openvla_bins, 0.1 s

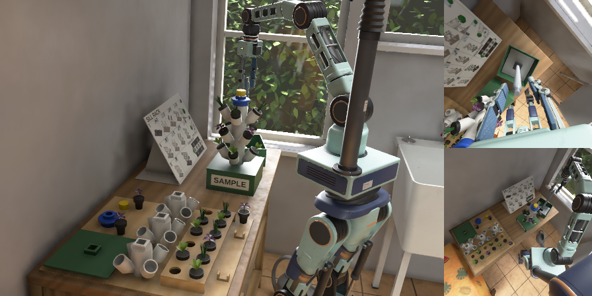R 110 -281 1943, -5 93 36, 71 -22 66, 54. Base. Camera 790, 5 -93 -36

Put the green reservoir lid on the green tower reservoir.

128 123 126 128 128 128 100 128 128 128
